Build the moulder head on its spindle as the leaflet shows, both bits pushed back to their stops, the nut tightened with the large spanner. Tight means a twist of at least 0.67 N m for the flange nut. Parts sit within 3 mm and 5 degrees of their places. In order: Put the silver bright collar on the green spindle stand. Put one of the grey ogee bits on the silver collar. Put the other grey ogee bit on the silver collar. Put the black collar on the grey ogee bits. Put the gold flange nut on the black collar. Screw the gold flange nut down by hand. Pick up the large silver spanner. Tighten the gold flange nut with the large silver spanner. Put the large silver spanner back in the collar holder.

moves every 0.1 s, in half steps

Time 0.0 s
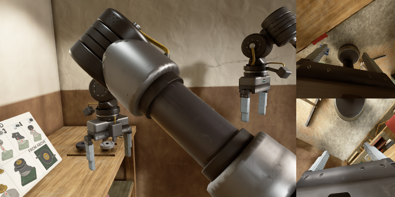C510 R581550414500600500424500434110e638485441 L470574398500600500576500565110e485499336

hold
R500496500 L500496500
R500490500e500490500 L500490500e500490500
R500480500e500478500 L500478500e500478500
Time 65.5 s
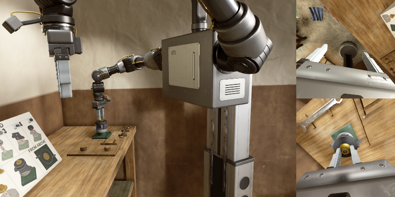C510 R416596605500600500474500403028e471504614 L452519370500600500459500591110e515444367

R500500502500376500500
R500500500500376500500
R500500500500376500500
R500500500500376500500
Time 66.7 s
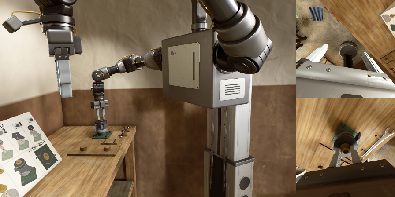C510 R416596605500600500565500576028e472504614 L452519370500600500459500591110e515444367

R502498500500376500500
R502498500500376500500
R500500500500376500500
R500500500500378500500
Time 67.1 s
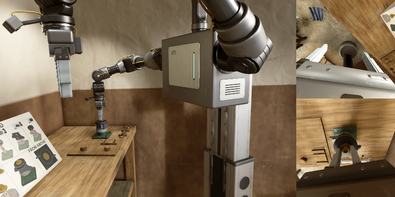C510 R416596605500600500482500598028e472504614 L452519370500600500459500591110e515444367

R500500500500378500500
R500500500500376500500
R500500500500376500500
R500500500500392500487
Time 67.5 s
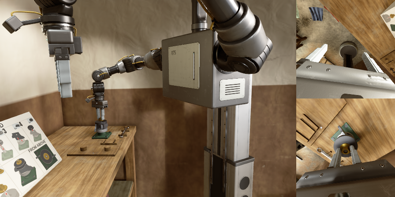C510 R416596605500600500413500549028e471504614 L452519370500600500459500591110e515444367

R500498500500474500500
R500498500500564500500
R500500500500614500500
R502500500500624500500
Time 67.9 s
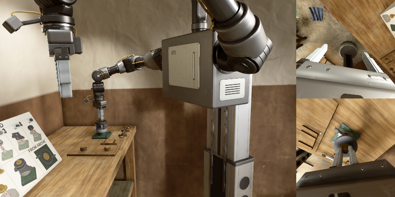C510 R416596605500600500442500582018e471505614 L452519370500600500459500591110e515444367

R502500500500624500500
R502500500500622500500
R502500500500624500500e498494500
R502500500502624500500
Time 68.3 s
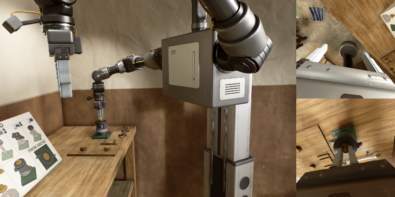C510 R416596605500600500527500596018e471504614 L451519370500600500459500591110e515443366

R502500498502624500500
R502500498500624500500
R502500498500624500500
R502498498500624500500
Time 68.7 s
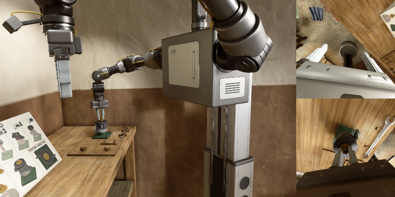C510 R416596605500600500592500538018e471504614 L451519370500600500459500591110e515443366

R502498498500624500500
R500498498500624500500
R500498498502624500500
R500498498502622500500
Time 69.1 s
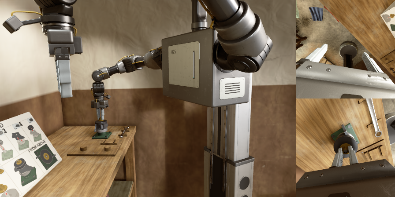C510 R416596605500600500593500462018e471504614 L452519370500600500459500591110e515443366

R500498498500624500500
R500498498500626502500
R500498500500626502500
R500498500500624500500
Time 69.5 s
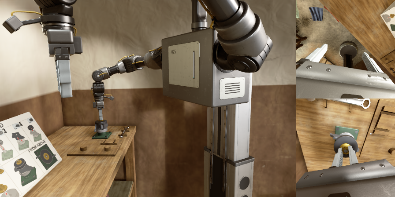C510 R416596605500600500517500402018e472505614 L452519370500600500459500591110e515443366

R500498500500624500500
R500498500500624502500
R500498500500624502500
R500498500500614500500
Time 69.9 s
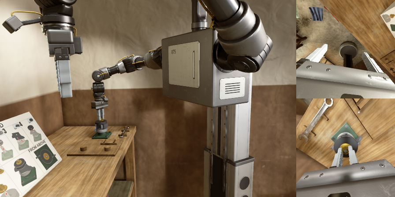C510 R416596605500600500443500418018e472505614 L452519370500600500459500591110e515443366

R500498500500574500500
R500498500500528500500
hold
hold
hold
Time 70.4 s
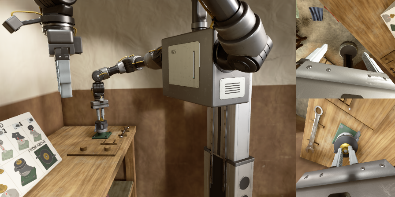C510 R416596605500600500419500441018e471505614 L452519370500600500459500591110e515443366

R500498500500450500510
R500498500500400500500
R500498500500378500500
R500500500500376500500
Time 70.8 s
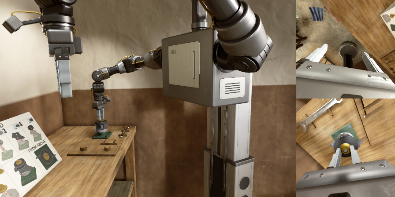C510 R416596605500600500475500403028e471505614 L452519370500600500459500591110e515443366

R502500498500378500500
R502500498500376500500
R500500500500376500500
R500500500500378500500
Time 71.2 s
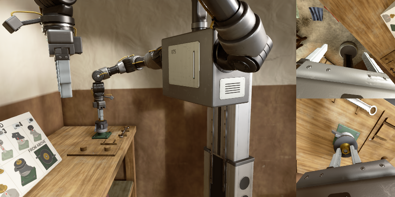C510 R416596605500600500559500419028e472505614 L452519370500600500459500591110e515443366

R500500500500378500500
R502498500500376500500
R500498500500376500500
R500500500500376500500
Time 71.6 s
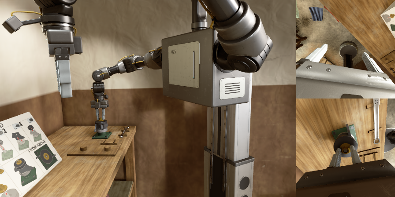C510 R416596605500600500600500496028e472505614 L452519370500600500459500591110e515443366

R500500500500376500500
R500500500500376500500
R500500500500378500500
R502500500500376500500
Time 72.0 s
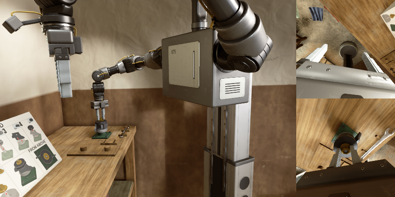C510 R416596605500600500565500576028e472505614 L452519370500600500459500591110e515443366

R502500500500378500500
R500498500500376500500
R500500500500376500500
R500500500500378500500
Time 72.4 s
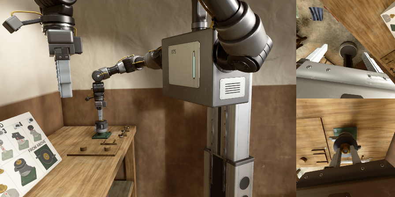C510 R416596605500600500482500598028e472505614 L452519370500600500459500591110e515443366

R500500500500378500500
R500498500500376500500
R502500500500378500500
R502500500500392500487
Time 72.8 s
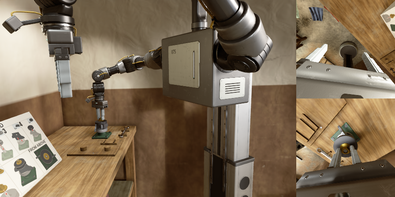C510 R416596605500600500412500548028e472505614 L452519370500600500459500591110e515443366

R500500500500476500500
R500498500500568500500
R500500498500614500500
R500500498500622500500
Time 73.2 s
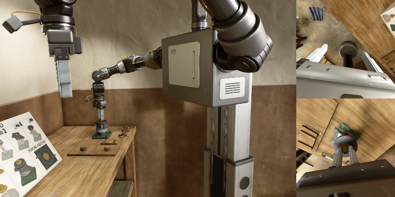C510 R416596605500600500442500581020e472505614 L452519370500600500459500591110e515443366

R500500498500624500500
R500500500500626500500
R500500500500624500500
R500500500500622500500
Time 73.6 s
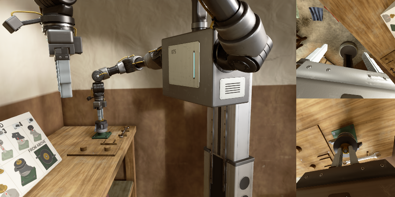C510 R416596605500600500527500596020e471505614 L452519370500600500459500591110e515443366

R500500500500622502500
R500500500502626502500e500494502
R500500500500624500500
R500500500500624500500
